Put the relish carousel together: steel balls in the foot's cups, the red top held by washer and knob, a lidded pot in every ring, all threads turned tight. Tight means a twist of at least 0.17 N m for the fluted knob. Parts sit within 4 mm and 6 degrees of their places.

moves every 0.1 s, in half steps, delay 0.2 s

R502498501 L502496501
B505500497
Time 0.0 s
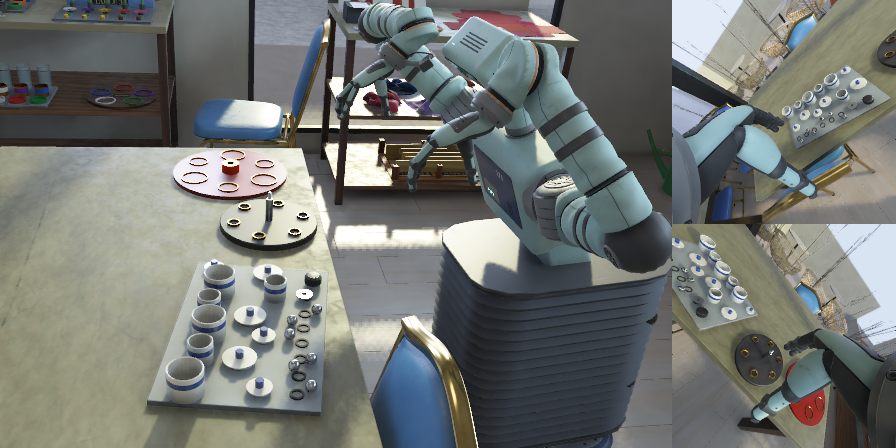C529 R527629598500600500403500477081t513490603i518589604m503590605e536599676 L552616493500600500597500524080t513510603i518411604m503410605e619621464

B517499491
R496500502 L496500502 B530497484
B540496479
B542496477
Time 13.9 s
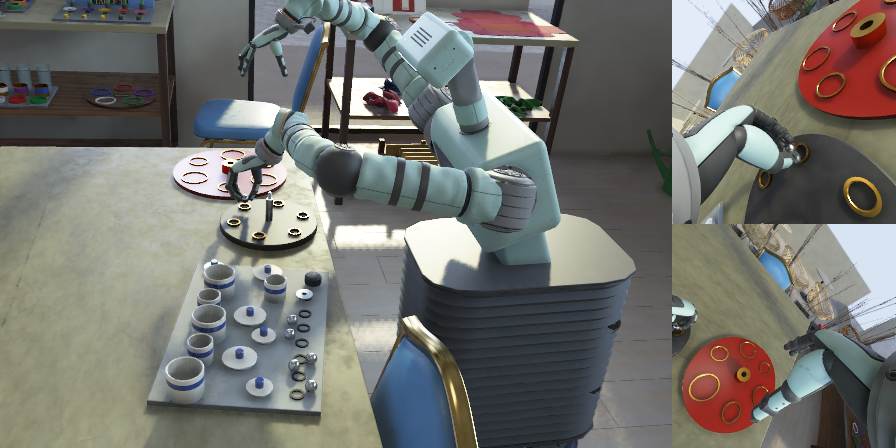C529 R470629660500600500401500485081t513490603i518589604m503590605e542614712 L465686608500600500600500493013t513473604i518448605m504448605e516634537

L503502499t500501500i500499500m500499500
Lt500501500i500498500
Lt500501500i500498500m500498500
Lt500502500i500497500m500497500
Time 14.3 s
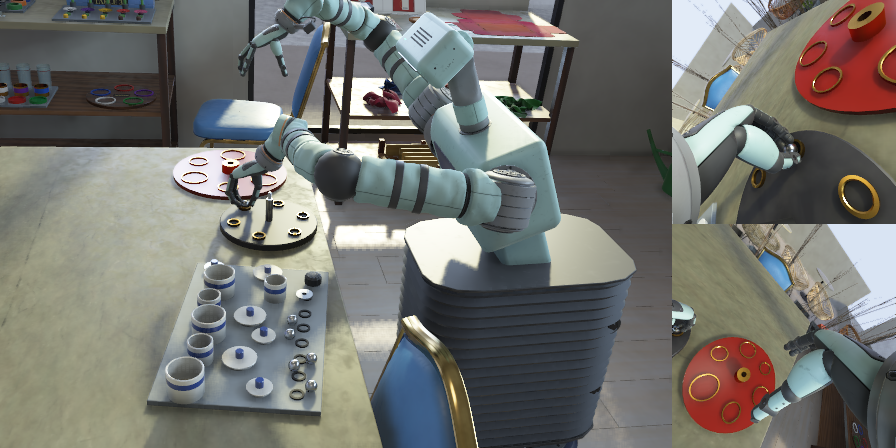C529 R470629660500600500401500485081t513490603i518589604m503590605e542614712 L465689608500600500600500493015t513475605i518448605m503447605e515636537

Lt500506499i500493500m500493500
Lt500507499i500490500m500491500
Lt500505500i500491501m500491501
Li500497501m500496501
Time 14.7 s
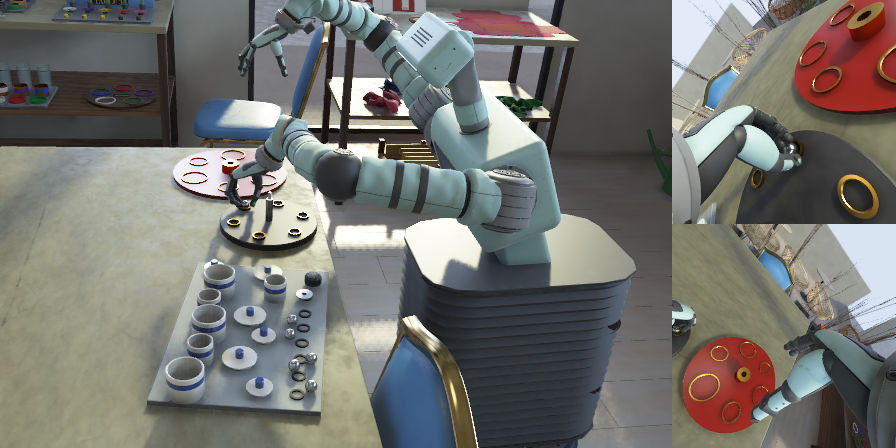C529 R470629660500600500401500485081t513490603i518589604m503590605e542614712 L465689608500600500600500493020t513478604i518445605m503445604e515636537

L504480498m500500501
L504456498m500502500
L508436484
L512426461500498500500
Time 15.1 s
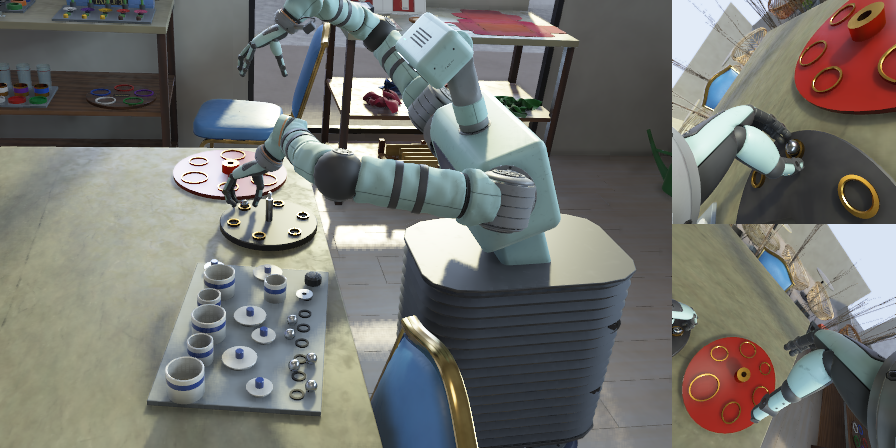C529 R470629660500600500401500485081t513490603i518589604m503590605e542614712 L465688608500600500600500493033t512483604i518438606m503437606e515635536

L520436435501496498500e511456443
L526456415501494498500
L530474404498492499500
L530488399498492499500
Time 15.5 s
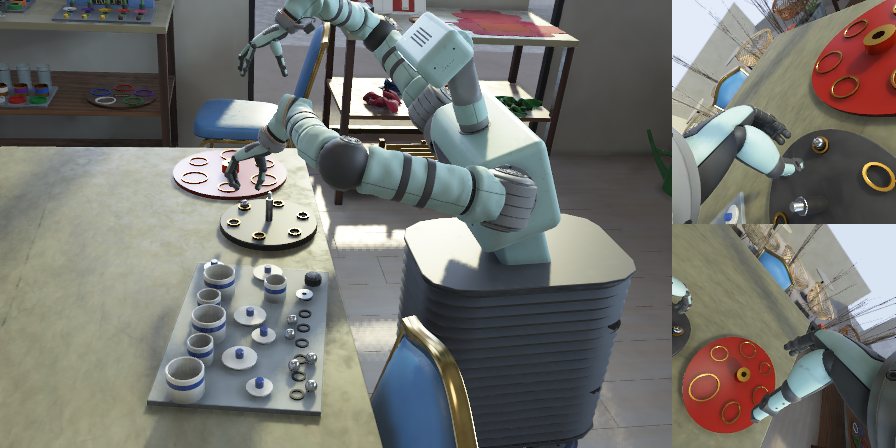C529 R470629660500600500401500485081t513490603i518589604m503590605e542613712 L467674600500600500600500494032t512483604i518438606m503439605e517626528

L530496399498492499500
L530500399499490497500
L530500399499488497500
L530500399498490499500
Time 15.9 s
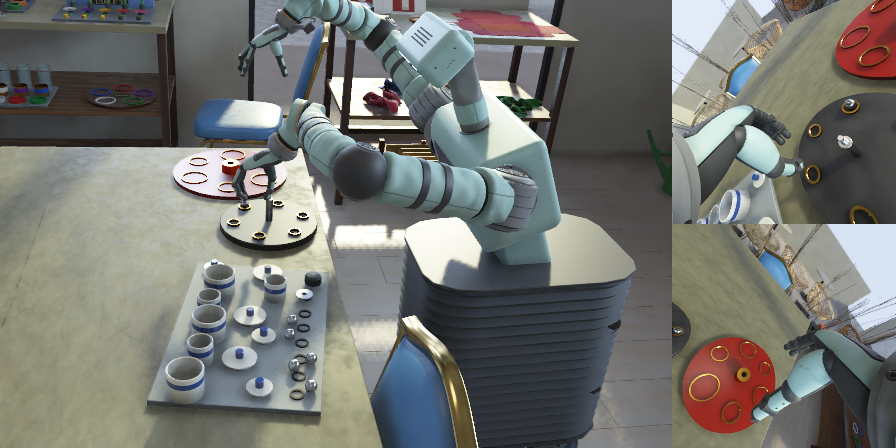C529 R470629660500600500401500485081t513490603i518589604m503590605e542613712 L474671579499600500600501500032t512483604i518438606m503439605e524622508

L530500399500490500500
L532502398500490500500
L532502398499490497500
L529500398499490497500
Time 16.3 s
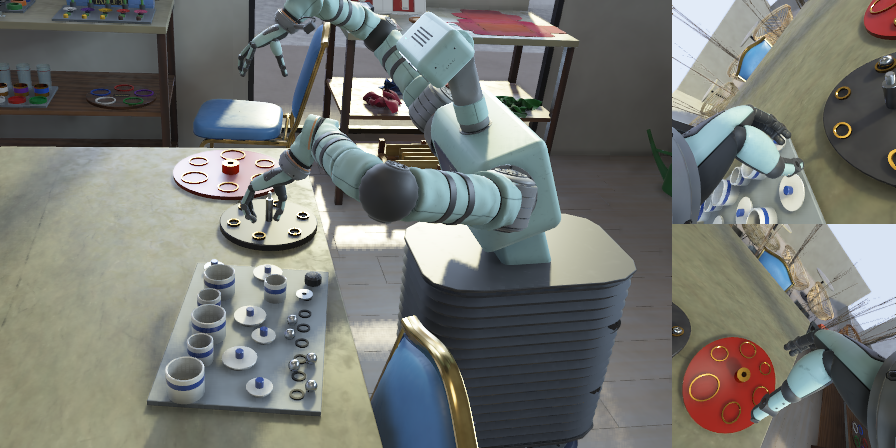C529 R470629660500600500401500485081t513490603i518589604m503590605e542613712 L481671557499600501600501508032t513483604i518438606m503439605e535621490

L529500398498490499500
L530502399498490499500
L530500399498490499500
L529500401498492499500
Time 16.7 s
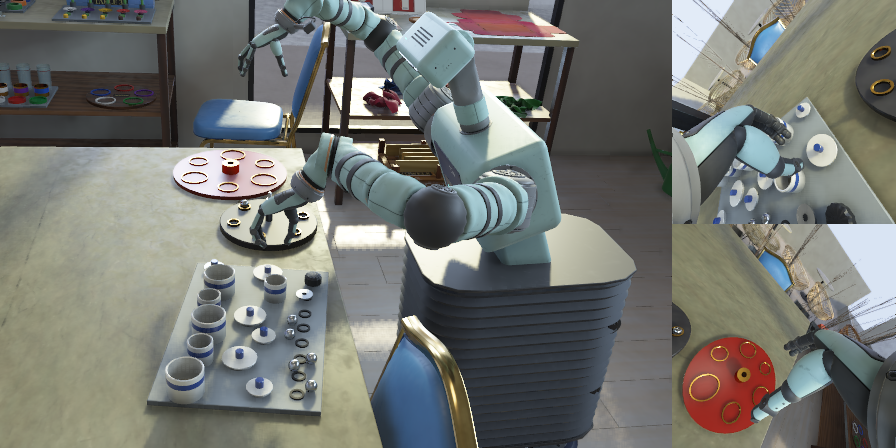C529 R470629660500600500401500485081t513490603i518589604m503590605e542613712 L487672535500600501599500515032t512483604i518438606m503439605e551623474

L528502407500494500500
L527508413500496500500
L521516434
L513524463498498499500
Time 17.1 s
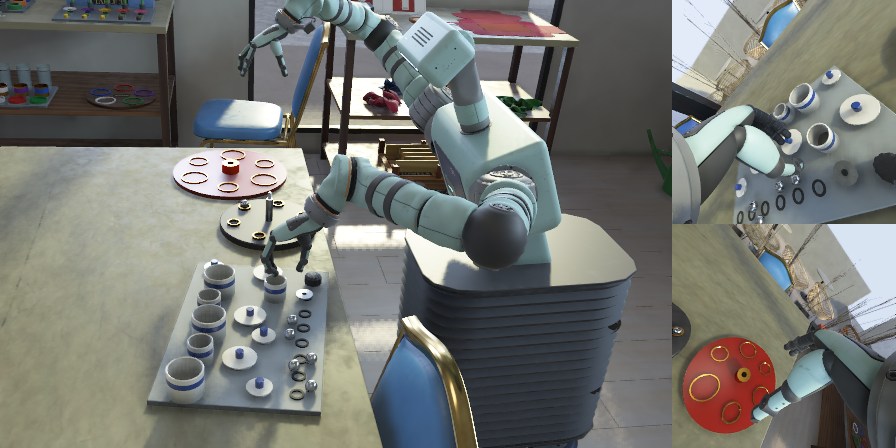C529 R470629660500600500401500485081t513490603i518589604m503590605e542613712 L494673513500600501598500521032t513483604i518438606m503439605e571624465

L507520485
L502508497
hold
hold
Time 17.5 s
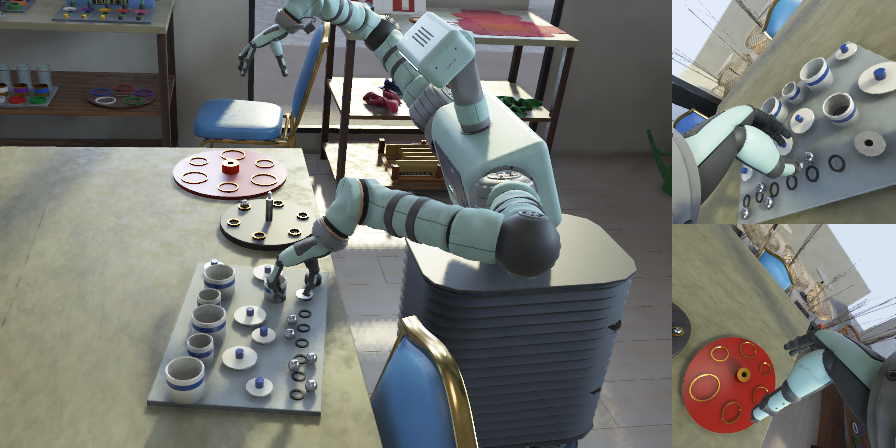C529 R470629660500600500401500485081t513490603i518589604m503590605e542613712 L497678503500600500597500522032t513483604i518438606m503439605e580625463

hold
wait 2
L501496503
hold
L502498501
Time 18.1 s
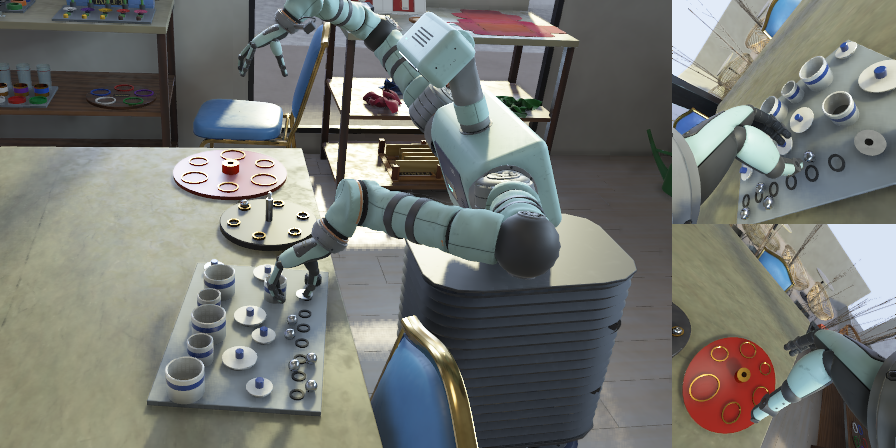C529 R470629660500600500401500485081t513490603i518589604m503590605e542613712 L497678503500600500597500523032t513483604i518438606m503439605e579625463

hold
hold
L503514499
L503532499
L503540499
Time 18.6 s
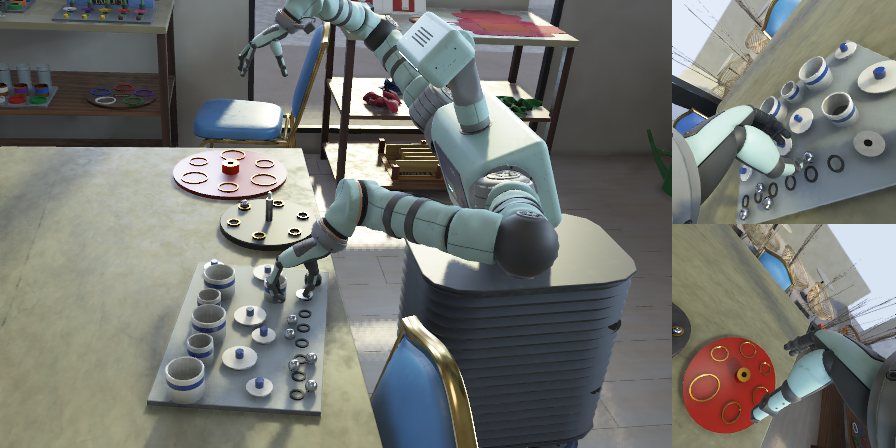C529 R470629660500600500401500485081t513490603i518589604m503590605e542613712 L497678504500600500597500523032t513483604i518438606m503439605e579625463

L501542498t500497500i500504500m500503500
L501534498t500498500m500501500
L503522499t501493499i500506499m500503499
L504510500t500499500i500502500m500501500
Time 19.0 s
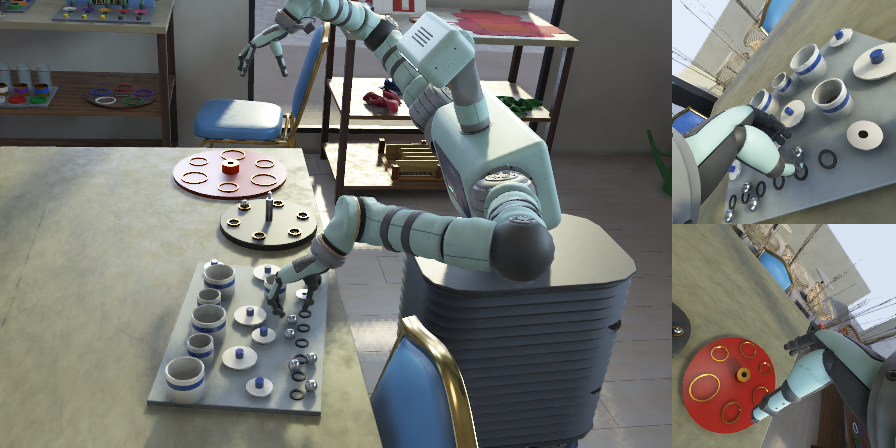C529 R470629660500600500401500485081t513490603i518589604m503590605e542613712 L497687503500600500597500522030t513482604i518439606m503439605e578627463

L502500501t500497499i500504499m500502499
Lt500500501i500499500m500501500
Lt500498500i500502500
Lt500500501
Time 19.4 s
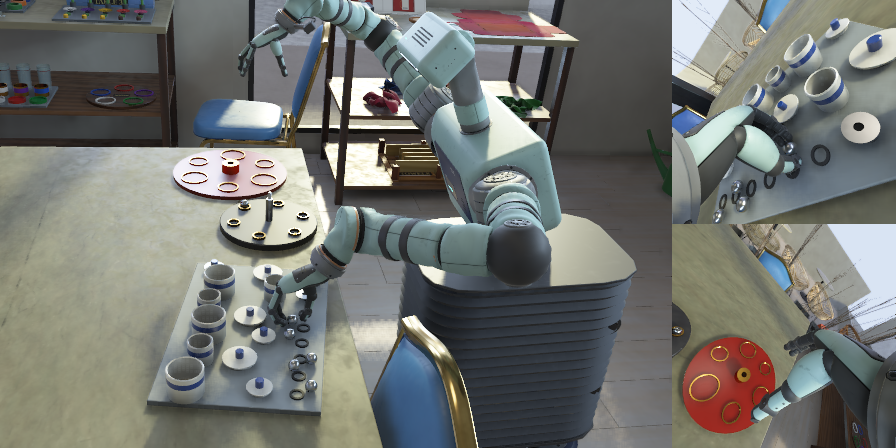C529 R470629660500600500401500485081t513490603i518589604m503590605e542613712 L497691503500600500597500522023t513478604i518444605m503442605e577628463

Lt500496500i500505500m500504500
Lt500496500i500505500
Lt500495500i500505500m500504500
Lt499500500i500501500m500504501
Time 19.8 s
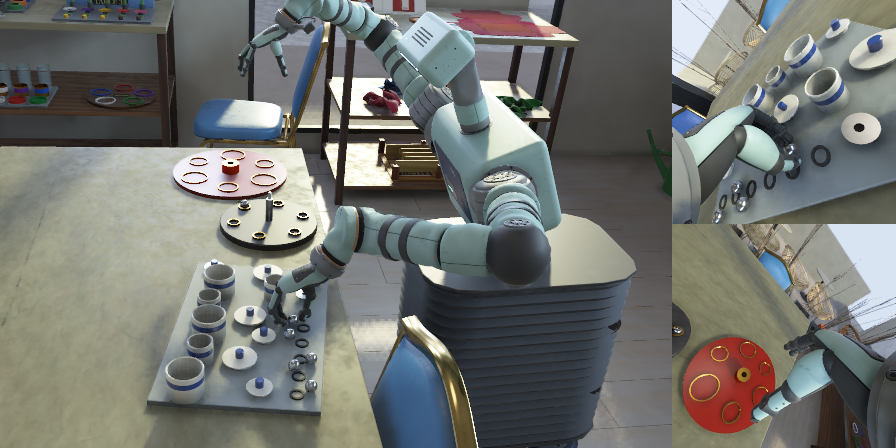C529 R470629660500600500401500485081t513490603i518589604m503590605e542613712 L497691503500600500597500523019t513477605i518446605m503443605e577628463

Li500500499m500504500
hold
Lt501493498i500505499m500500499
Lt501488497i500508499m500501499
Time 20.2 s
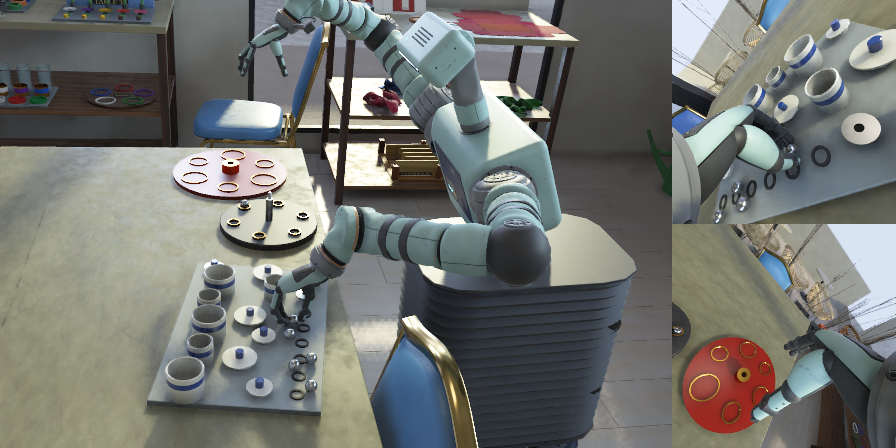C529 R470629660500600500401500485081t513490603i518589604m503590605e542613712 L497690503500600500597500523016t512476605i518448606m503448606e577628463

Lt501490498i500506499
Li499506498
Li499507498m500503499
hold
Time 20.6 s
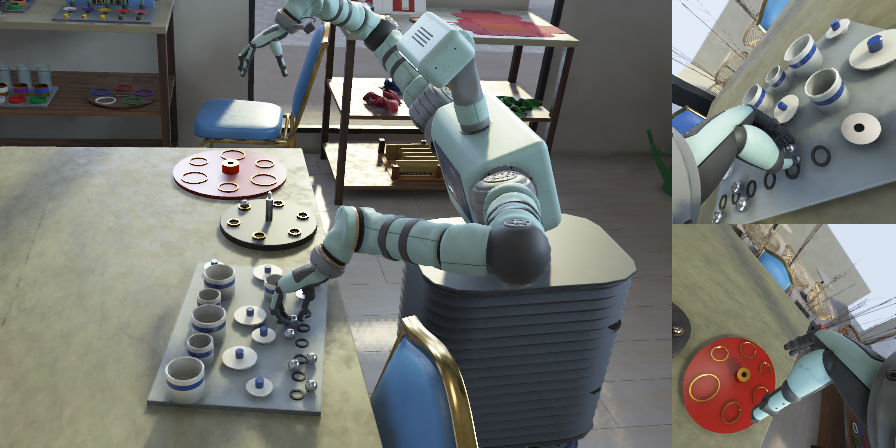C529 R470629660500600500401500485081t513490603i518589604m503590605e542613712 L497691503500600500597500523013t513474604i518449606m503447605e577628463

hold
L502474501
L499452506
L490442532500504500500
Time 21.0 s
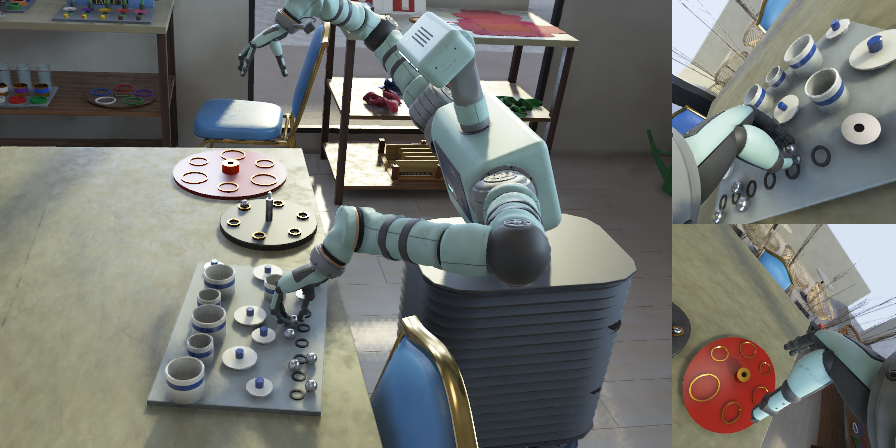C529 R470629660500600500401500485081t513490603i518589604m503590605e542613712 L497691503500600500597500523013t513474605i518450606m503448605e577628463

L478440559500506500500e449488516
L469456582500510500500t501491497e423488526
L464474595500512500500t501489497i499507497
L463488599502514501500i499508497
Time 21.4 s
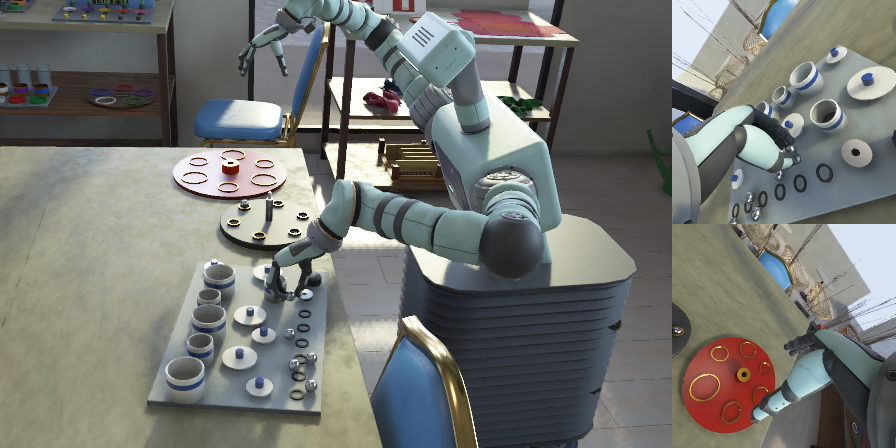C529 R470629660500600500401500485081t513490603i518589604m503590605e542613712 L494679510500600500598500520013t513475605i518450606m503448605e572625464

L463496599501516503500t501488497
L463500599501518503500
L463500599502518501500
L463500599500518500500e423508566
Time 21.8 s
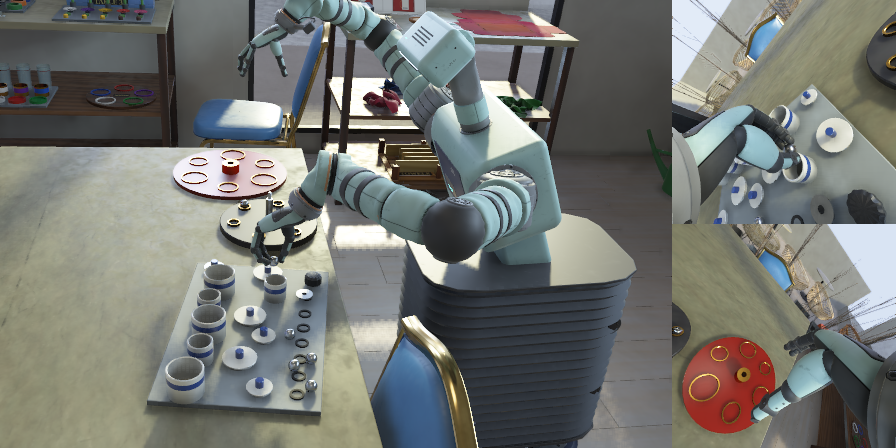C529 R470629660500600500401500485081t513490603i518589604m503590605e542613712 L485676532500600500600500510013t512474605i517450606m503448605e552625473

L463500599500518500500e429506571
L462500598502518501500e437510574
L462498598502518504500
L463500599501516503500
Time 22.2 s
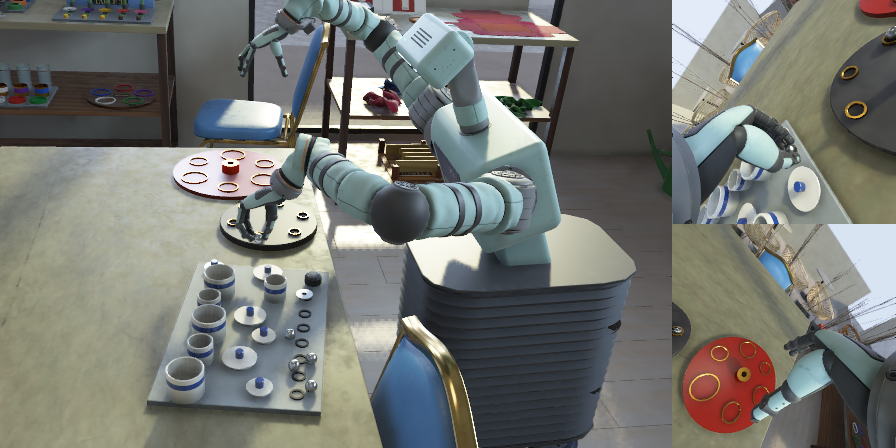C529 R470629660500600500401501485081t513490603i518589604m503590605e542614712 L476677554501600500600499496013t512474605i517450606m503448605e535626487

L463502597502514501500
L464504590502512501500
L468510581501508503500
L479518555
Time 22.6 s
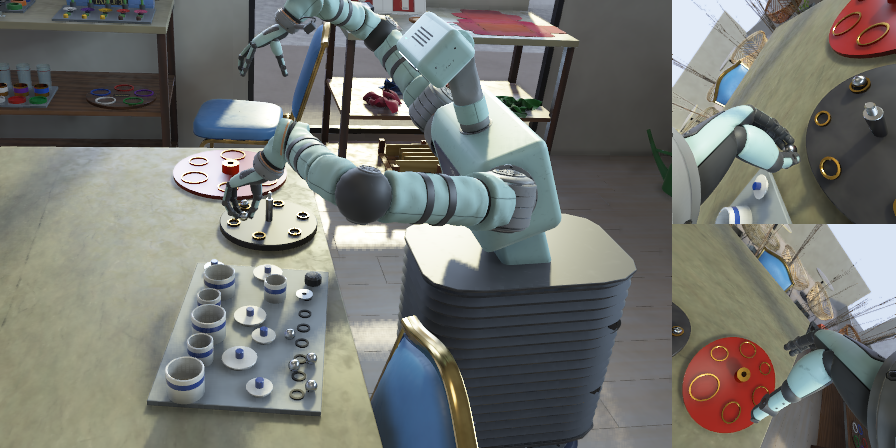C529 R470629660500600500401500485081t513490603i518589604m503590605e542613712 L467678576501600500599499484013t512474605i517450606m503448605e523629505

L491524527
L499516506
L501504498502502501500
hold
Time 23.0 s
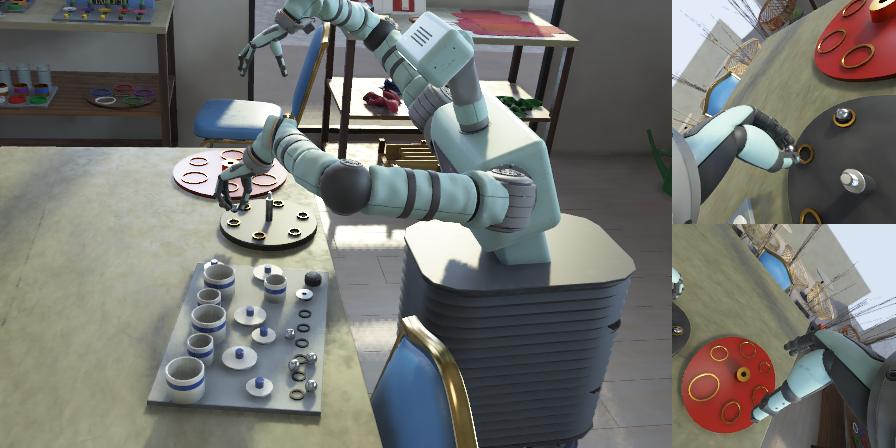C529 R470629660500600500401500485081t513490603i518589604m503590605e542613712 L461682589501600499598499480013t512474605i517450606m503448605e518633518

hold
hold
hold
L504496498
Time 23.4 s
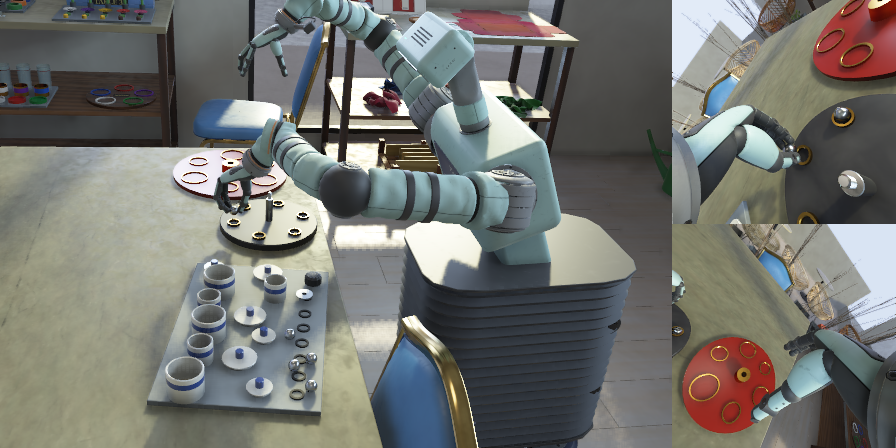C529 R470629660500600500401500485081t513490603i518589604m503590605e542613712 L461683590500600500598500479013t512474605i517450606m503448605e518634517

L505496496
hold
hold
hold
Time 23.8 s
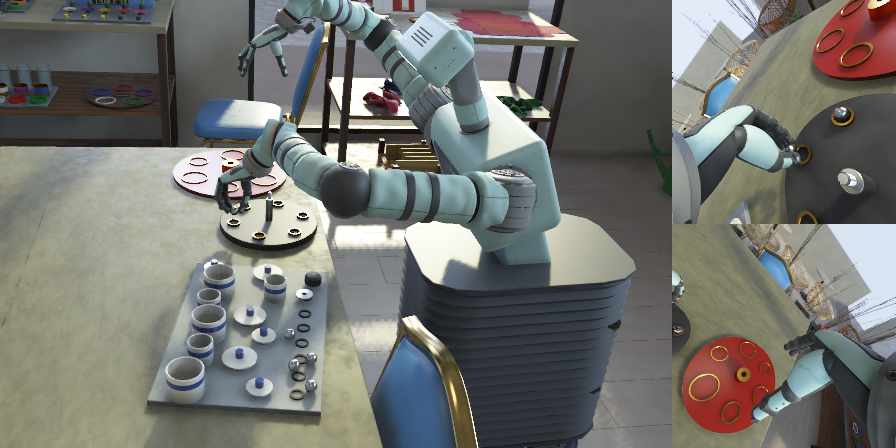C529 R470629660500600500401500485081t513490603i518589604m503590605e542613712 L461683589500600500598500479013t512474605i517450606m503448605e518634517

L501510498t502489497i500509497
L501522498
L503522499
L503516499t501492498i499507498
L503510499t500497499i499502499m500501499
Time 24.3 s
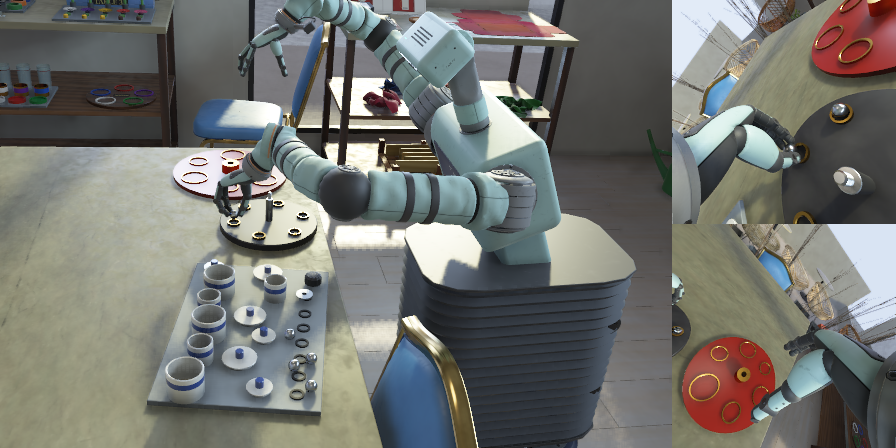C529 R470629660500600500401500485081t513490603i518589604m503590605e542613712 L461686589500600500598500479013t512474605i518450606m503448605e518635517

Lt500501500i500499500m500499500
Lt500501500i500498500m500498500
Lt500501500i500498500m500498500
Lt500502500i500497500m500497500
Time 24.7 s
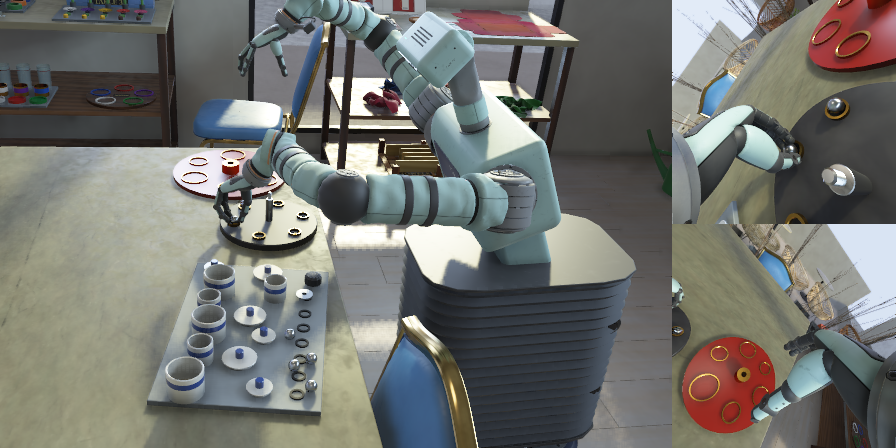C529 R470629660500600500401500485081t513490603i518589604m503590605e542613712 L461689589500600500598500479015t512476605i518449605m503447605e518637517

Lt500505500i500492500m500494500
Lt501507499i500487500m500492500
Lt501505500i500490500m500495500
L504494498i500496500
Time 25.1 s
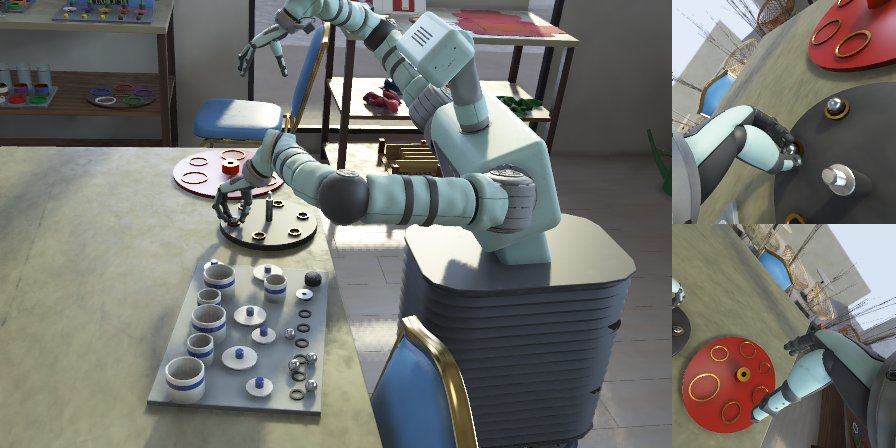C529 R470629660500600500401500485081t513490603i518589604m503590605e542613712 L461689589500600500598500479021t512478605i518446605m503443605e518637517

L504472493i500501500
L507450485500498500500
L517448456500490500500
L526454429500482500500
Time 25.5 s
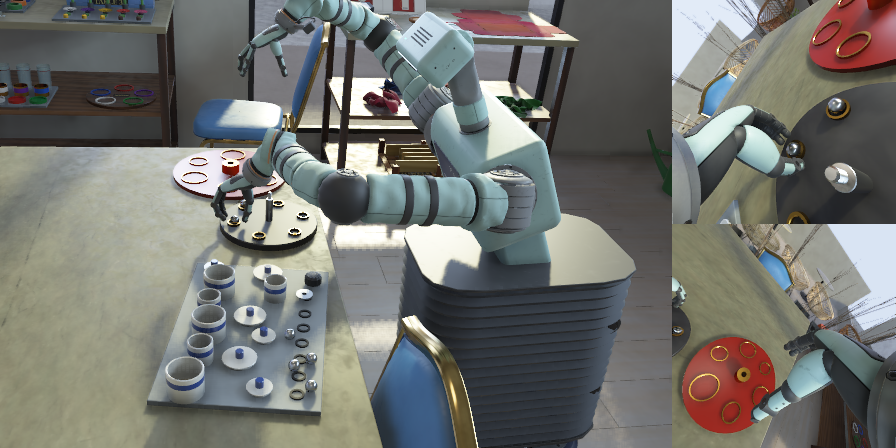C529 R470629660500600500401500485081t513490603i518589604m503590605e542613712 L461687589500600500598500479033t513483605i518437605m503439605e518636517

L531468414500474500500e528466438
L533480407500468500500e532468440
L532490412498464499500
L530492420498464499500
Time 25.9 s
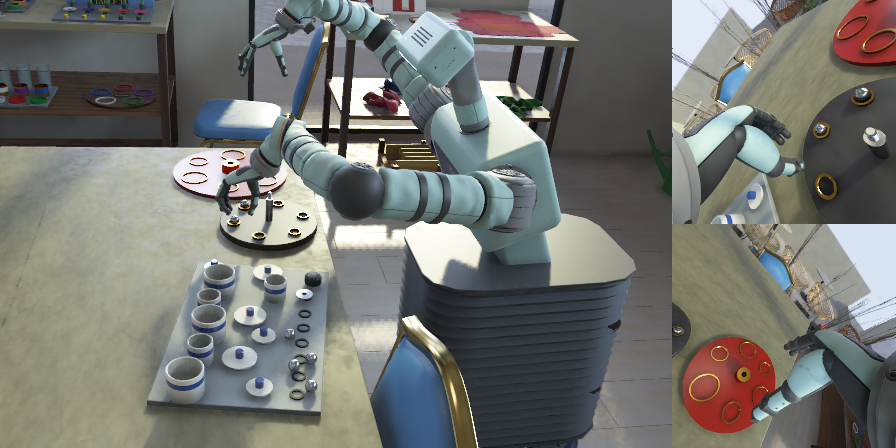C529 R470629660500600500401500485081t513490603i518589604m503590605e542614712 L466677576499600501600501492032t513483605i518438605m503439605e523628506

L527494425499464497500
L526494427499464497500
L526494429498464499500
L525494431500464500500
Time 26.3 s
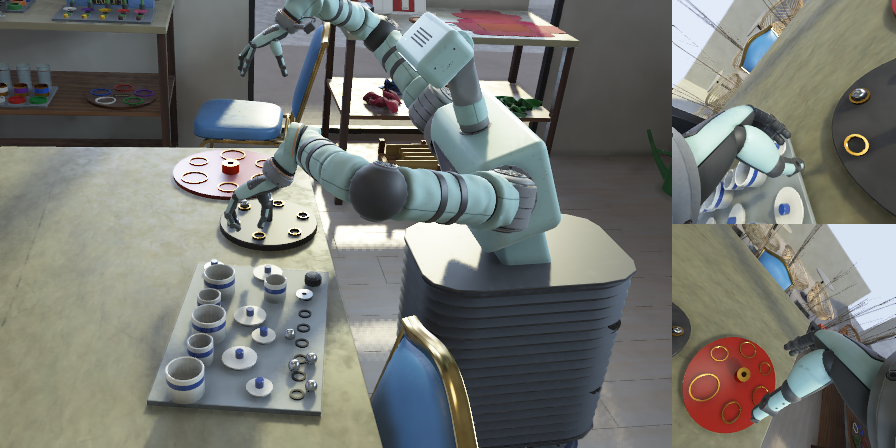C529 R470629660500600500401500485081t513490603i518589604m503590605e542614712 L472676558500600501598500519032t513483605i518438605m503439605e530623495

L524494433500464500500
L524496433498464499500
L524494433498464499500
L524494433498464499500
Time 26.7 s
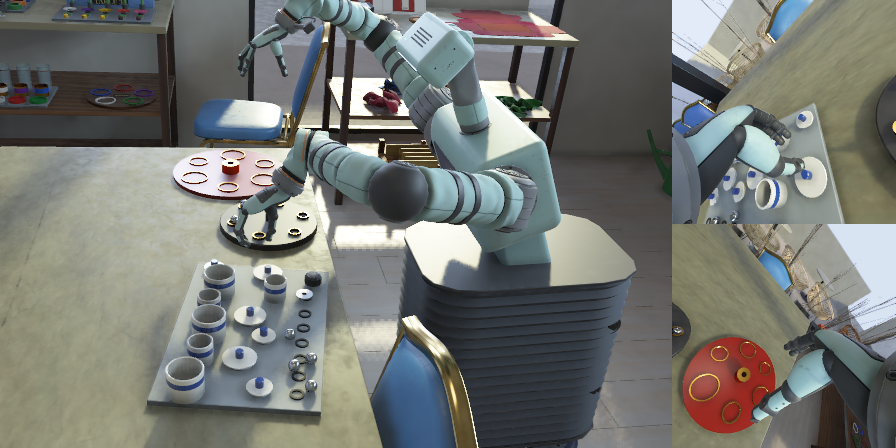C529 R470629660500600500401500485081t513490603i518589604m503590605e542614712 L478675543499600501589500545032t513483605i518438605m503439605e537619488

L524494433498464499500
L525494431500464500500
L527494428500464500500
L529494424498464499500
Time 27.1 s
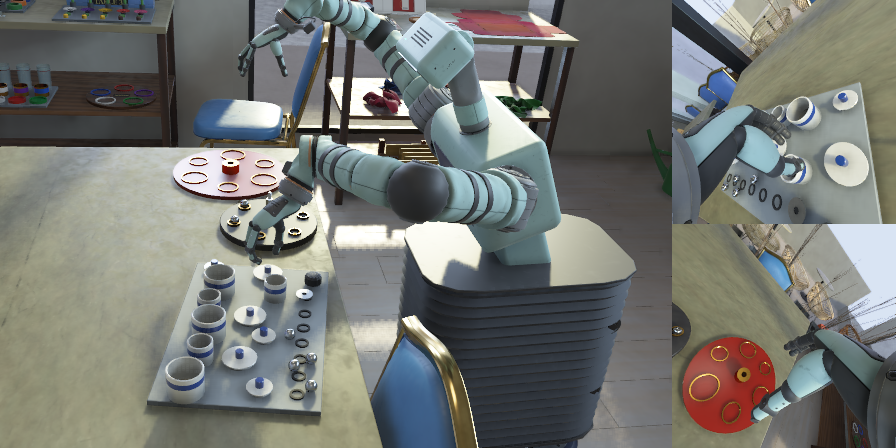C529 R470629660500600500401500485081t513490603i518589604m503590605e542614712 L483675528500600500574500567032t513483605i518438605m503439605e543616483

L530494415498464499500
L531494409498466499500
L532498412498470499500
L530504420500478500500
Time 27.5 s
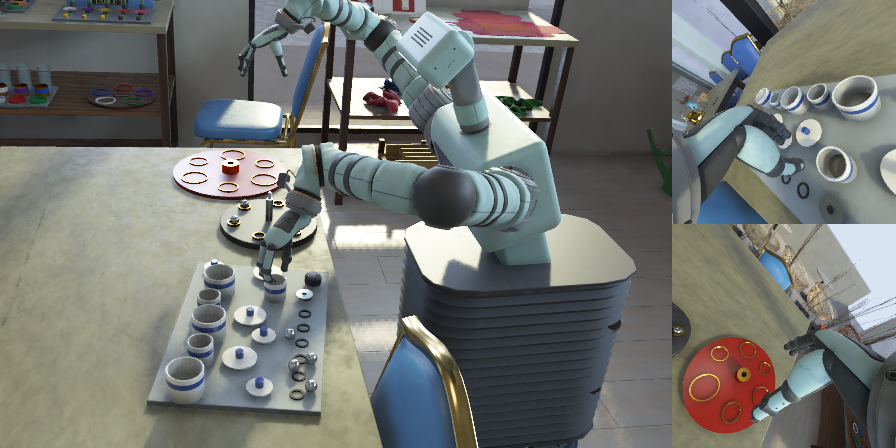C529 R470629660500600500401500485081t513490603i518589604m503590605e542614712 L490674511499600500553500585032t513483605i518438605m503439605e553615477

L521516445500488500500
L512522472498496499500
L504516489
hold
